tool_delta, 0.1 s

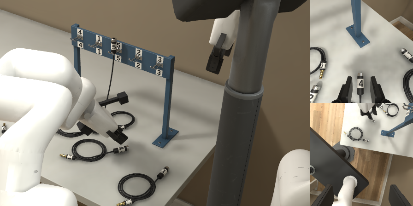R 183 578 1062, -14 99 3, 36 2 93, 89. L -61 934 1221, 60 76 27, 41 0 -91, 32. Camera 1009, 3 56 83, 100 -6 0

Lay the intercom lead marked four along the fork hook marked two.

R500500500 L495497531501500500500
